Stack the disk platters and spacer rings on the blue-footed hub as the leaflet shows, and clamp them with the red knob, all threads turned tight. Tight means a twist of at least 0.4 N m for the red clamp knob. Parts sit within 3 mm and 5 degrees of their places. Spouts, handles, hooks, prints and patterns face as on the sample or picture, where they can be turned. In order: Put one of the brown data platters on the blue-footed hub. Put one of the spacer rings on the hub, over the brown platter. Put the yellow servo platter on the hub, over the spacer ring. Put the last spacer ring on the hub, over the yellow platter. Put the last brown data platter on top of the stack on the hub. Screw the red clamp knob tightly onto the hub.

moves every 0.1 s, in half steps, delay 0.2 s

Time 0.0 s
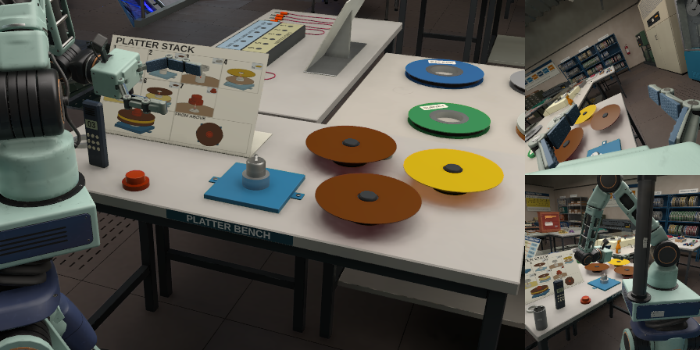C526 R460616576593508463462520410138e392529567

hold
R500496503499500502500
R502492507496498502500
R504486514489494504500
R507478523479490507500
R512478533474488510500
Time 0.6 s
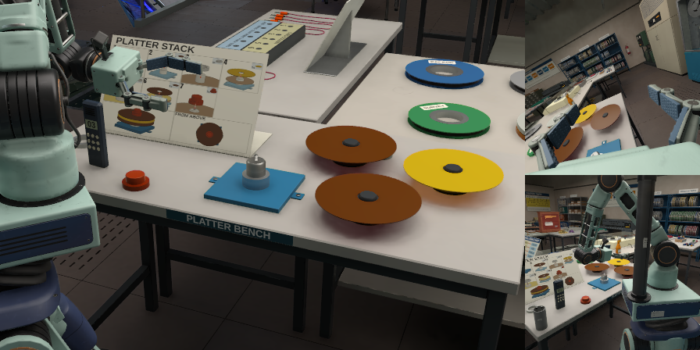C526 R461614578593508465464515408138e393528566

R519486540470486512500
R525500545467486510500
R529514551467486510500
R534528554467484510500
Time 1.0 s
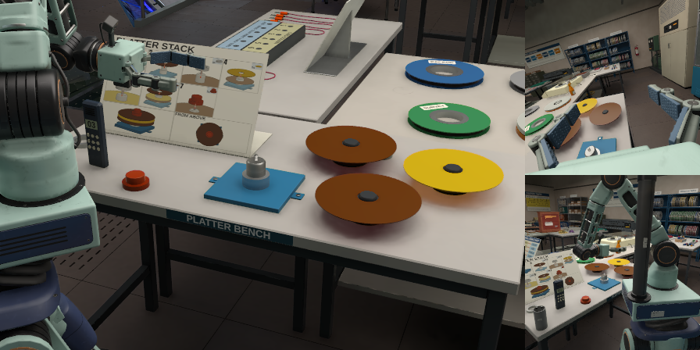C526 R464611586596508472472492404138e395527565

R536534554467484510500
R538540555467484507500
R539544557467484507460
R539546557467482507460
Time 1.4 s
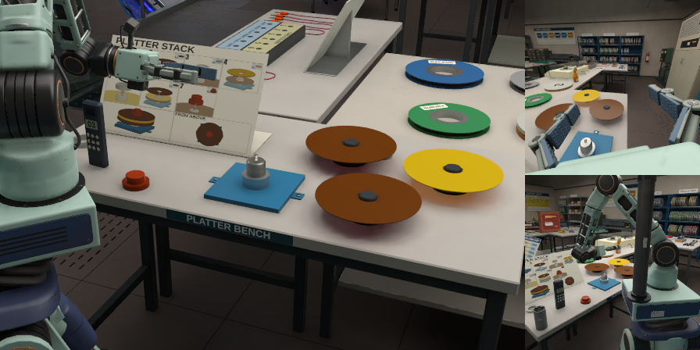C526 R472618597598509480484466407138e398533572

R541548555467482507460
R539550557467484507460
R541552558466484504460
R541552558466482504460
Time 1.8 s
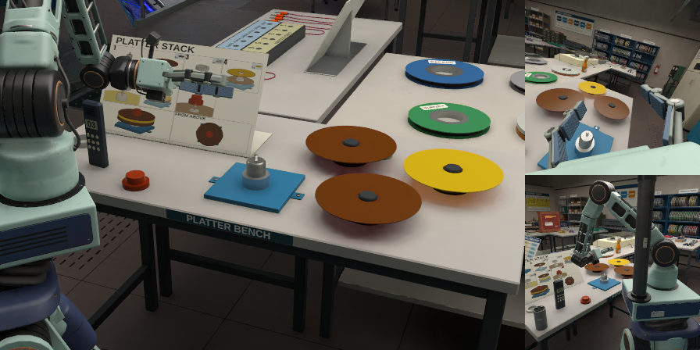C526 R481628609599509489496443418102e402542581

R541552555466482504460
R539552551466482504500
R537552550466482501500
R537554550466484501500
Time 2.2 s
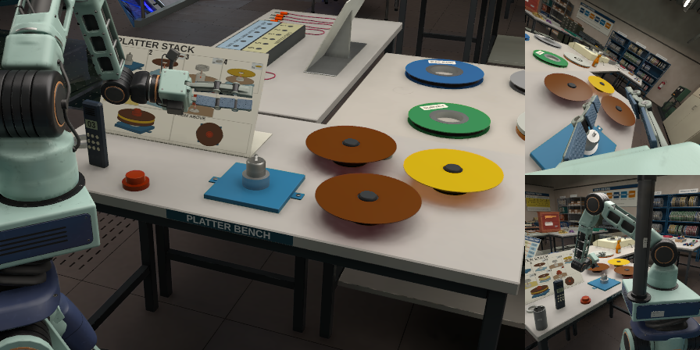C526 R490640621599510498507424435048e406552588

R537554547466484501500
R535554543467482500500
R533554542466482498500
R533556539466482498500
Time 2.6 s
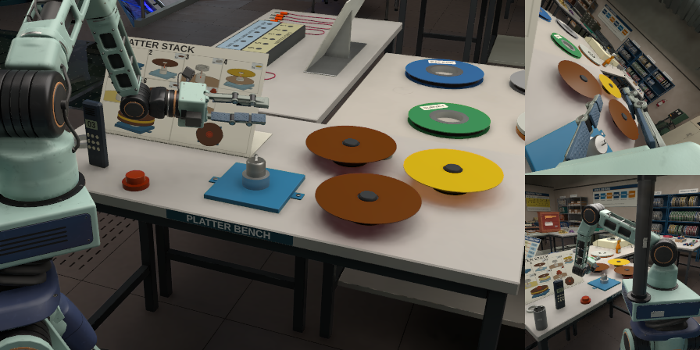C526 R498651631599511507513410458048e410564594

R533556536467482497500
R532556533467484497500
R532556533467484497500
R531550529472486496500
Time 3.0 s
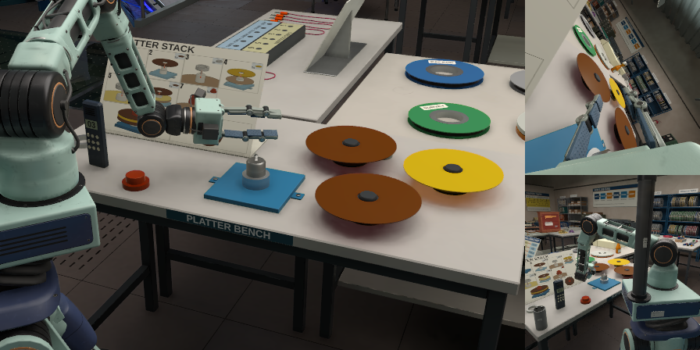C526 R505663639598511516514402484048e413576598

R530542524477488497500
R525528517486492499500
R521514509
R515506504500498500500
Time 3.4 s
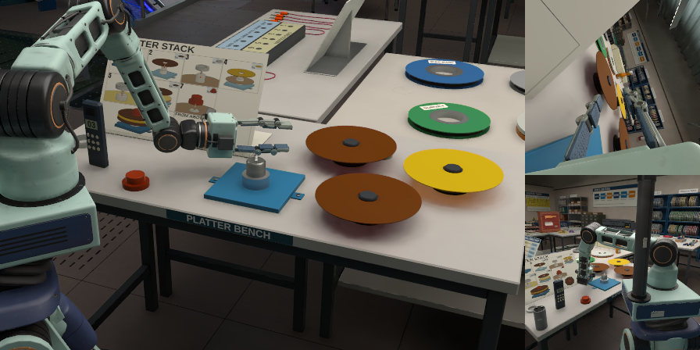C526 R512672645597512522512401502048e416586599

R509502502500498500500
hold
R500498500
hold
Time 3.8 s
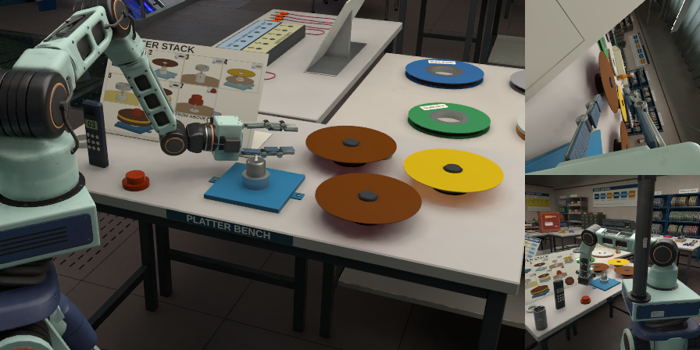C526 R514673645597512523512401503048e418587599

hold
R502500501
R509504502
R519506502
R533510503
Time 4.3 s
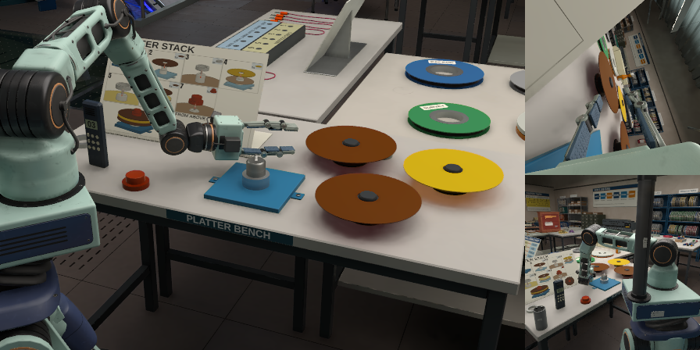C526 R514673645597512523512401503048e418587599

R543510506
R544508509
R535502510
R526500505
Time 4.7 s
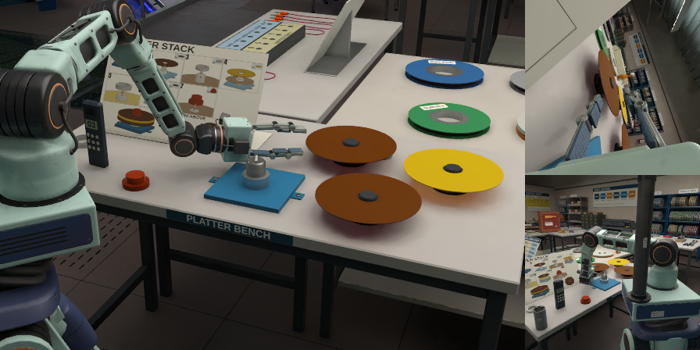C526 R522675646597512523512401503048e423591599

R518498504
R510498503
hold
hold
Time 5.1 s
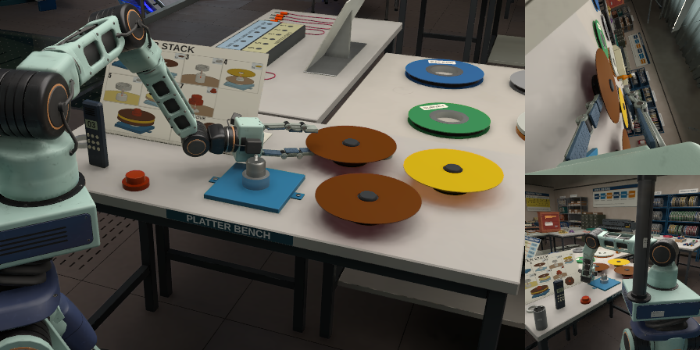C526 R527675648597512523512401503048e425592598

R498500499500500500460
R498500499500500500460
R500500500500500500460
R500500500500500500464
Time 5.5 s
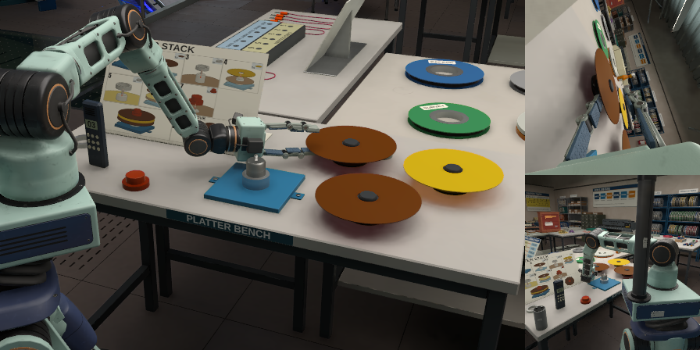C526 R527675647597512523512401503041e425592598

R500500500
hold
hold
hold
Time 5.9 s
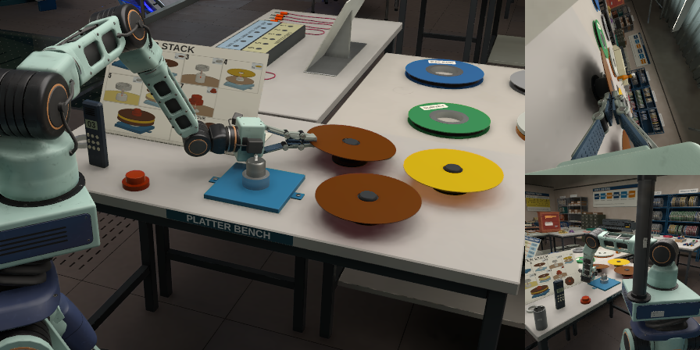C526 R527675647597512523512401503001e425592598

hold
hold
R500488500
R497476500
R485458496
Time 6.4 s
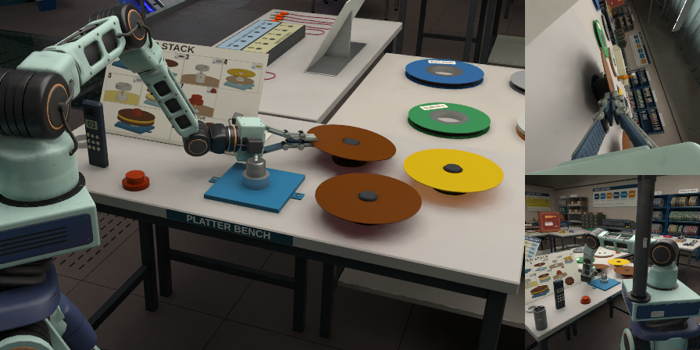C526 R527675648597513523512401503001e425591598

R467446490
R443442478
R425448466
R415460453501498498500
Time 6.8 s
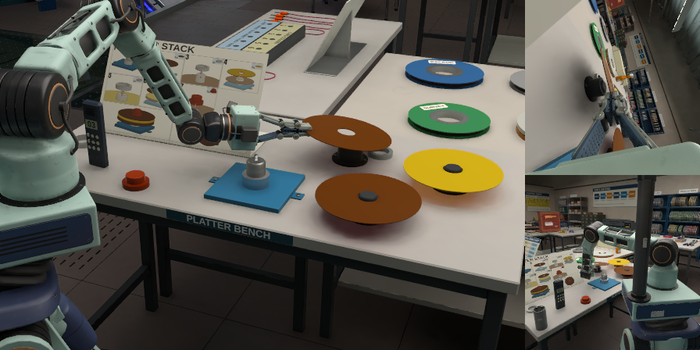C526 R520665645596513523513401503001e419580598

R414472445e453448488
R413478442501500496500
R413482442501500496500
R413484439500498497500
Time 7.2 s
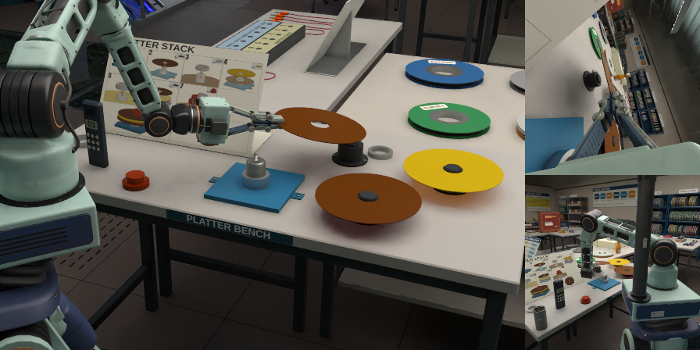C526 R502658634596513525513401503001e409567595

R415486436
R417488434500498497500
R418492436
R425498436501498498500
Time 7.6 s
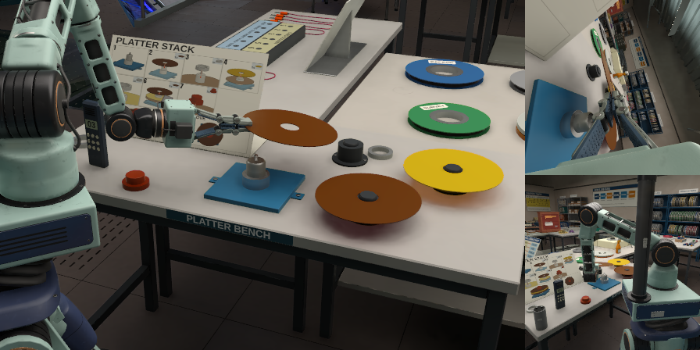C526 R483655621595513527512401504001e398560592

R436506439501496498500
R457522448500496497500
R477536461500498497500
R490534480
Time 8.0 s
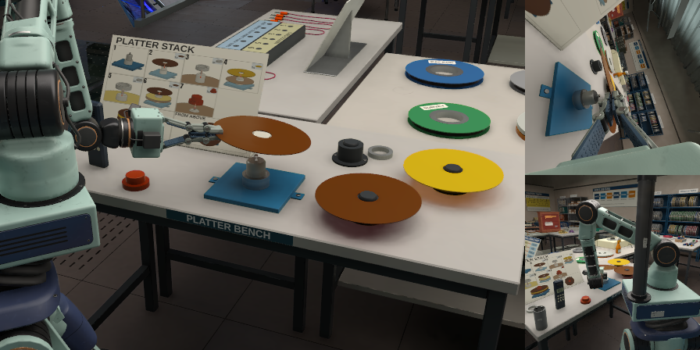C526 R469656608595513530512401504001e390560591

R499522492
R501512498
R500506500
R500502500
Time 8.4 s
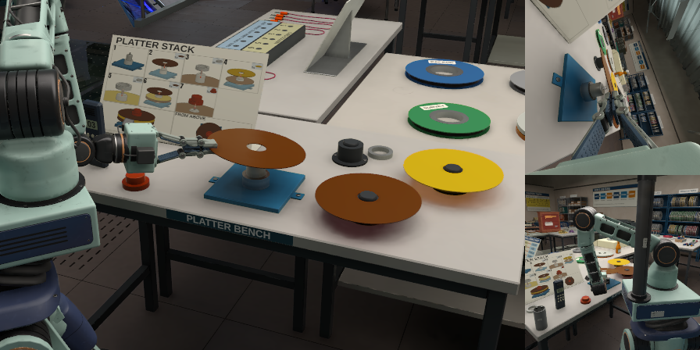C526 R468661605595512530512401504001e388566593

hold
R500500500
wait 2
R500506497
R499514494
R498522496
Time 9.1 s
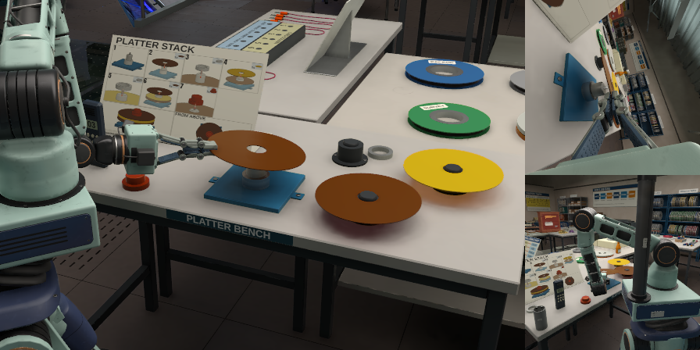C526 R468662605595513530512401504001e388567594

R498524499501498498500
R500524500
R500524500
R500530500
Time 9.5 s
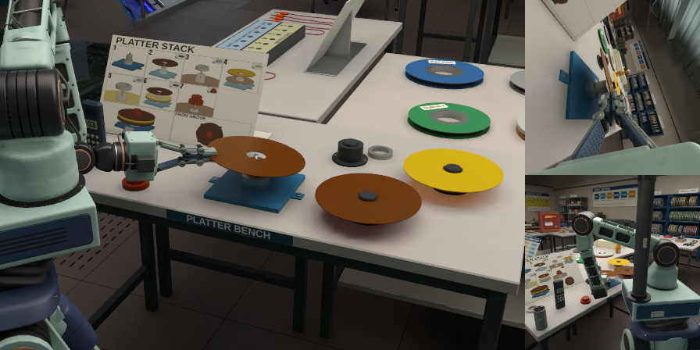C526 R468667605594512531512401504001e388573596

R500534500
R500532500
R500530500498500503500
R502516501
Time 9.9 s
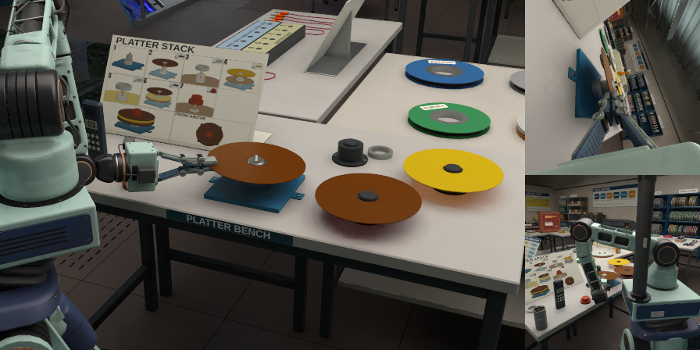C526 R468673605595510531509400503002e387581597

hold
hold
hold
hold
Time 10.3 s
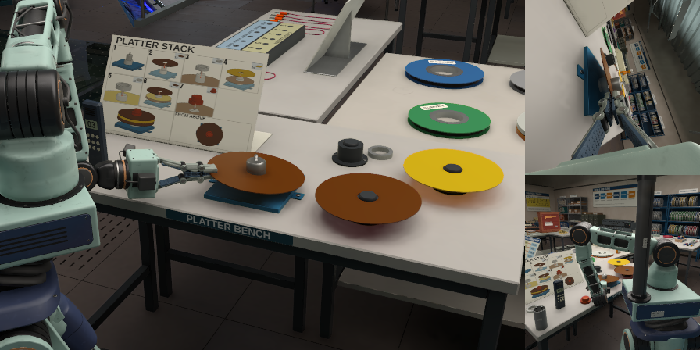C526 R468676605594512530512401504001e388581598

R500498500500500500534
hold
hold
hold
hold
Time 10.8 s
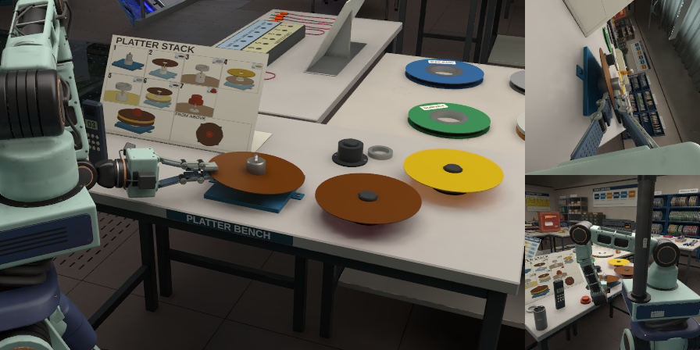C526 R468676605594513530512401504020e388581598

hold
hold
hold
R490500497
R476500491
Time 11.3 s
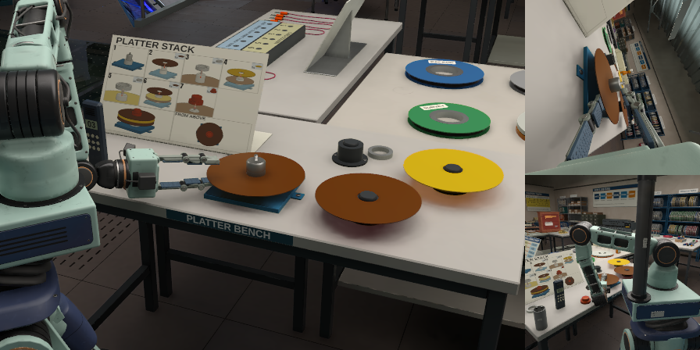C526 R468676605594512531512401504040e388581598

R461500487
R456496488502500501500
R453478501506500505500
R452456518510500510500
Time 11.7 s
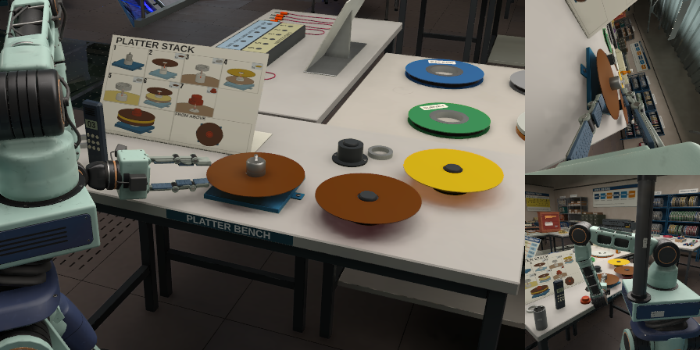C526 R461675603594513531512401504040e384580597

R450434532512500517500
R448420540515500522500
R450416544518500522500
R450416547517500521500
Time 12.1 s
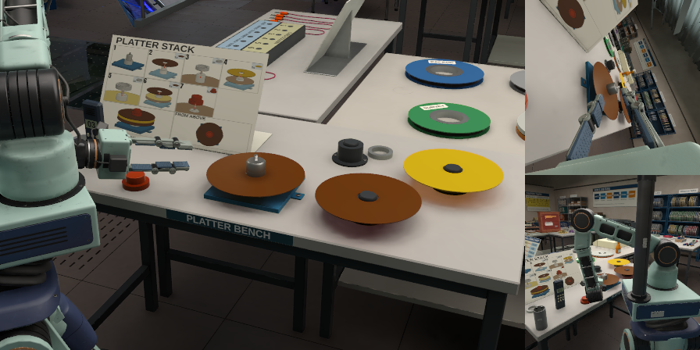C526 R450662609592521532524403495040e383559589

R450416547515502522500
R453416547515504522540
R450420550517504524540
R445424554517504524540
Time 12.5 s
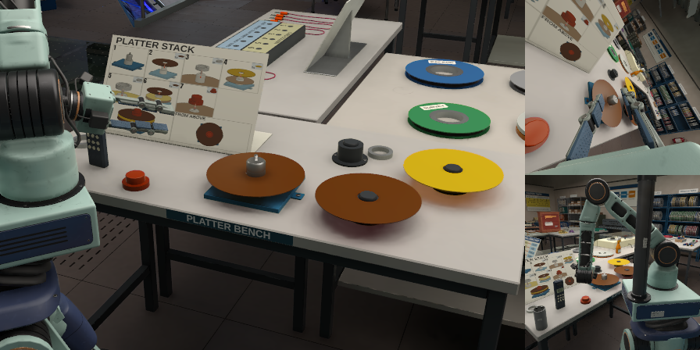C526 R439644619588532534540410482040e388536574

R439430559516504525540
R436436562517506526533
R434448565516508528500
R427458570516508528500
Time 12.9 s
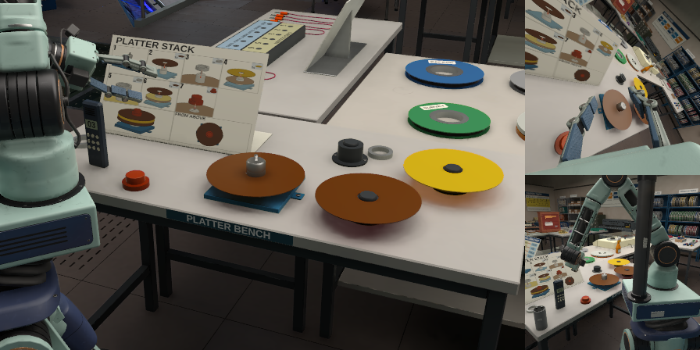C526 R426628632582545536555422470085e391525561

R423472575516508528500
R421484575515510530500
R421500575515510530500
R421512575513510528500
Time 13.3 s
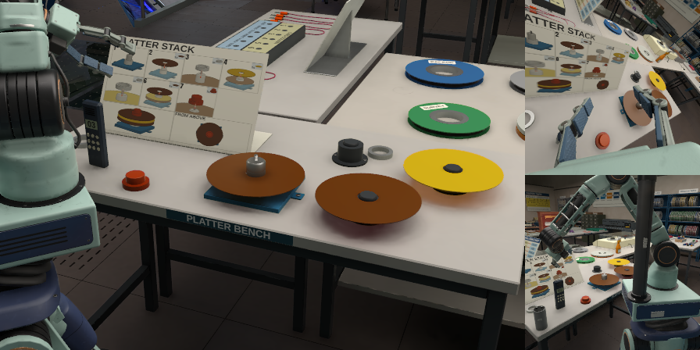C526 R410621647574557536568440457090e391526562

R419524574513512528500
R420534572512514530500
R427546567512514530500
R432558561511516531500
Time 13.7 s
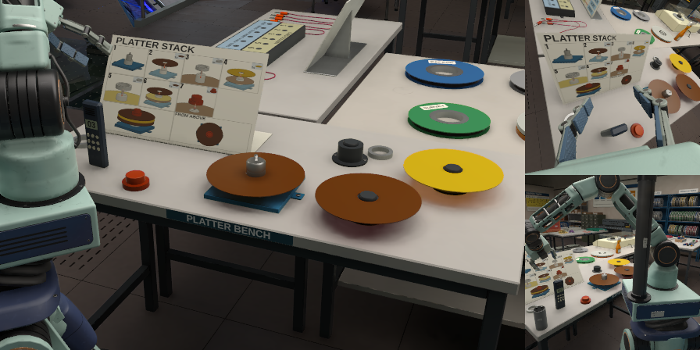C526 R393625663564569535573460445090e387535573

R443574549509518530500
R455588538508520532500
R471602523506520531500
R487608510506518528500
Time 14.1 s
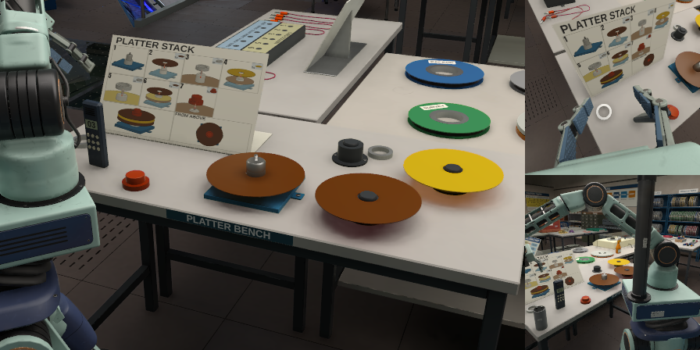C526 R380641675551580531571481433090e384549583

R496610499503518525500
R497608495501518524500
R500592497502514520500
R500572497502510514500
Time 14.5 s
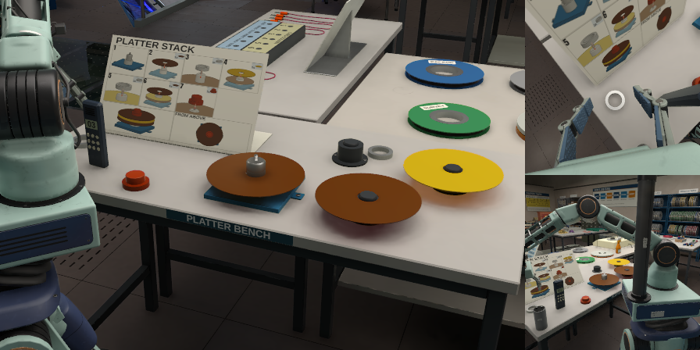C526 R378664676539588526563495422090e387559590

R503546500499506507500
R503528502
R502512501
R500506500
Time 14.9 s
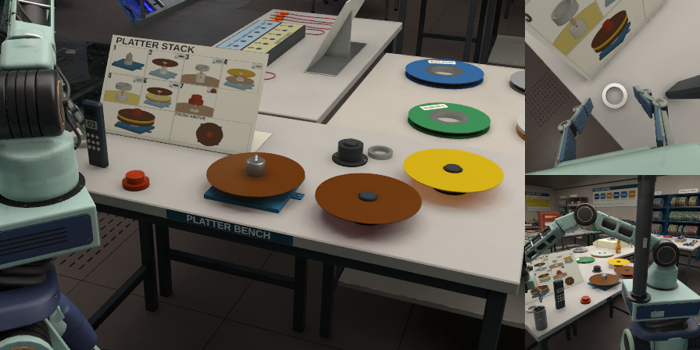C526 R378675676535590525559499419090e388565593

hold
hold
hold
R506506499
R511514499502500501500
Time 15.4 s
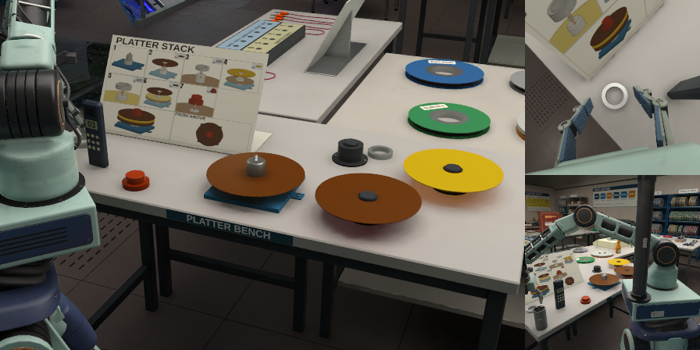C526 R378676676535590525559499419090e388565593

R513526500
R506530502
R503528502
R502520501
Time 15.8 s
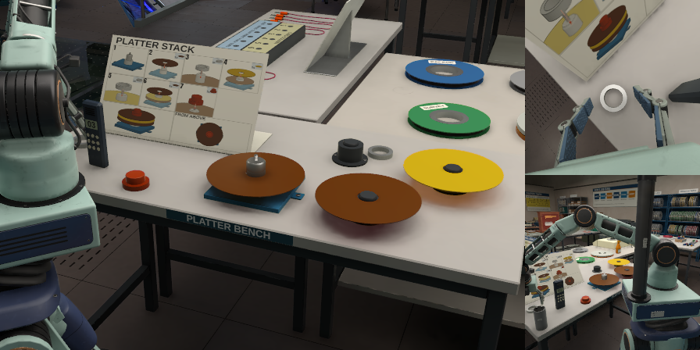C526 R380680676534590525559500419090e389567594

R502510501
hold
hold
R500500500500500500460
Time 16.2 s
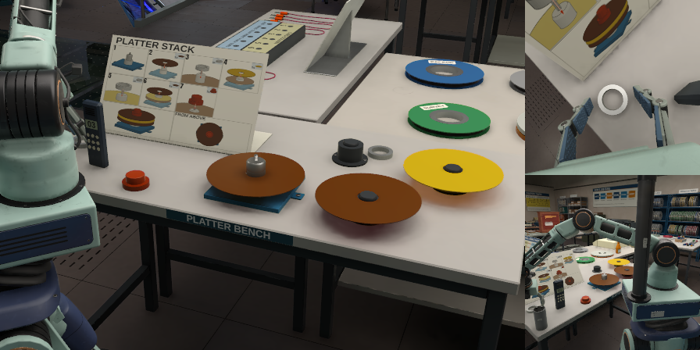C526 R380683676534590525559500419090e388569594

hold
hold
hold
hold
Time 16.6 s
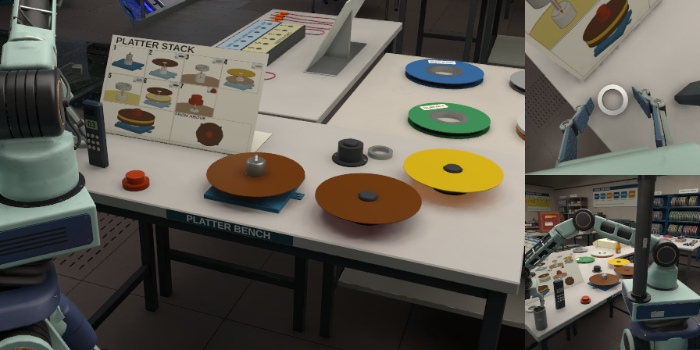C526 R380683676534590525559500419076e388569594

hold
hold
hold
R500488500
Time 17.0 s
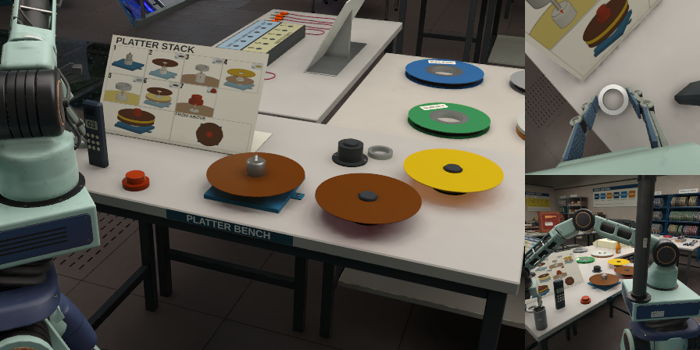C526 R380683676534590525559500419062e388569594

R498474499
R498450496
R496430492500498500500
R494410488499496502500
R493398487497496500500
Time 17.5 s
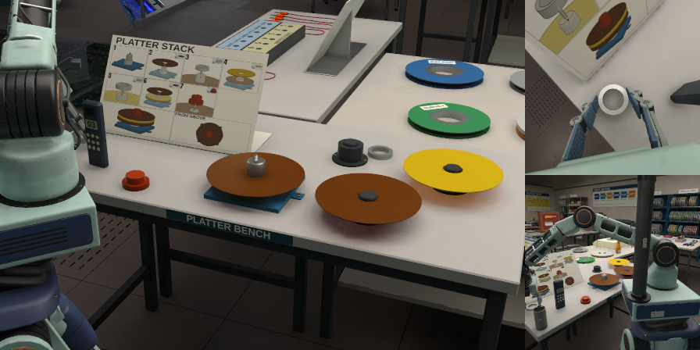C526 R380676675534590526559500419062e390562592

R492394484498496499500
R491396483498494499500
R494394482500494500500
R499396482500496500500
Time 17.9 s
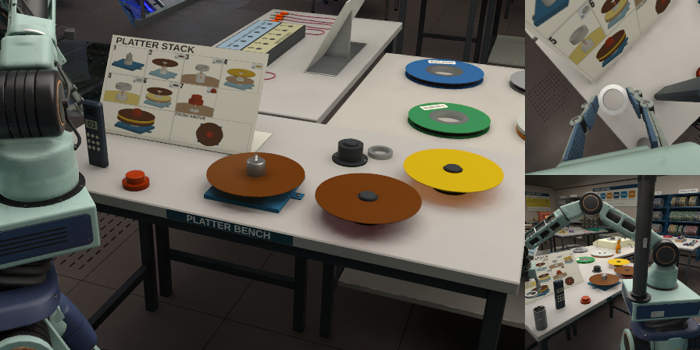C526 R378654672533591527562500422062e392548584

R514400473498496499500
R529406467498494499500
R549418457
R563430453500496500500
